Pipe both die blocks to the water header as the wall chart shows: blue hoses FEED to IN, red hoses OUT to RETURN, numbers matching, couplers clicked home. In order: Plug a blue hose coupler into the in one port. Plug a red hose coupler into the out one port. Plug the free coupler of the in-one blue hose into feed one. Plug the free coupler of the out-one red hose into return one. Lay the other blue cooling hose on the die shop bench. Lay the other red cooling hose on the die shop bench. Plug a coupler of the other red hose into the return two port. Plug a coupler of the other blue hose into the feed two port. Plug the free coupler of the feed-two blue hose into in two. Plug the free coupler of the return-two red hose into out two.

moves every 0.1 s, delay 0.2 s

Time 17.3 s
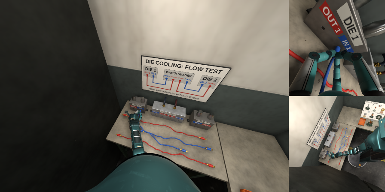C546 R489698380537542583587454484002t500488651i502501645m488507651e496645270

R506500519t500503499i505503504m506497498
R505500512
R503500505
R500501499
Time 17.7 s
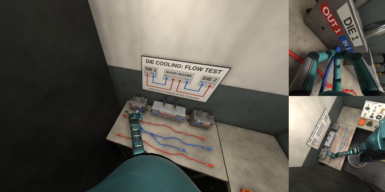C546 R489698381537542583587454484002t500487651i502501645m488507651e497645271

R499501495
R499501495t500505498i503502503m506496496
Rt500506498i502501502m508496496
Rt500507497i499500500m509495495
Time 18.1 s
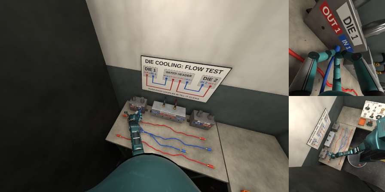C547 R488698377537541583587454483004t500487651i503502646m488507652e496646265

R499502497t500508496i498499499m510494494
Rt500509496i497498499m511494494
Rt500510495i496498498m512493493
R500501497
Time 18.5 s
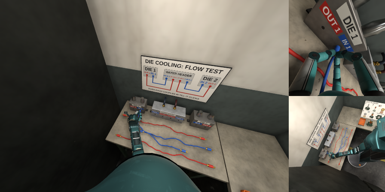C547 R488698377538540583587454483004t500487652i504502647m489506652e496646265

R500501498t500505497i502501500m507496495
R501501500t500497499i511506504m498501499
Rt500491500i517510505m492505500
R500499498t500490501i518510506m491505501
